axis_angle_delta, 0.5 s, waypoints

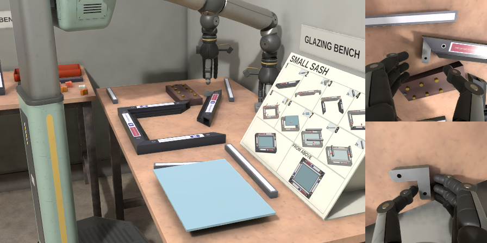R 679 -243 21, -1 -1 -100, 59 81 -1, 30, tips 0 -25 145, 23 23 147, 0 23 147, -23 23 147. L 570 -2 85, 1 1 -100, -62 -78 -1, 67, tips 0 43 145, 23 -41 146, 0 -42 146, -23 -41 146. Base. Camera -388 -1461 548, 46 81 -35, 87 -50 -1

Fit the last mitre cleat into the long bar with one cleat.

right position: -0.1 -0.1 -0.3; rotation: 0.66 -0.34 -0.67 0.1; gripper: 1.3; thumb: 0.0 0.7 0.0; index: 0.0 -0.9 0.0; middle: 0.0 -1.1 0.0; ring: 0.0 -0.9 0.0
left position: 0.0 0.0 0.0; gripper: 6.8; thumb: 0.0 0.0 0.0; index: 0.0 0.0 0.0; middle: 0.0 0.0 0.0; ring: 0.0 0.0 0.0
base: 0.0 0.0 0.0
